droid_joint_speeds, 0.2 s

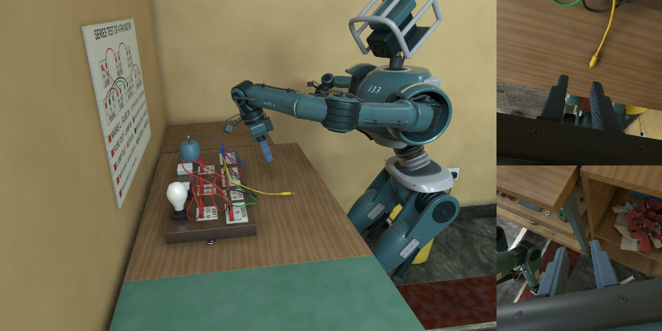R joints 101 142 -99 112 122 -74 -72, 189 -517 82, 57 41 -71, 59 -81 1, 28. L joints 102 26 -95 73 113 -107 47, 485 148 161, -31 3 -95, -4 -100 -1, 28. Torso joints 321. Base. Camera 645 1257 595, -8 -92 -38, -99 11 -5

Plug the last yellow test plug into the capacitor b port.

[0.00, 0.00, 0.01, 0.01, 0.00, 0.00, 0.01, 0.74, 0.13, 0.03, -0.66, -0.45, 0.62, -0.30, -0.61, 0.74, -0.001, 0.000, 0.000, 0.00]
